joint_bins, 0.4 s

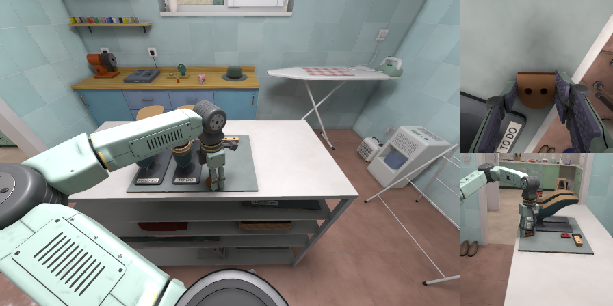R joints -73 107 81 121 71 88 13, 620 65 889, 0 0 -100, -89 -46 -1, 49. Torso joints 605. Camera 240 2 1343, 75 2 -66, 2 -100 0

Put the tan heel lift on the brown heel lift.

123 142 109 113 106 142 107 86 128
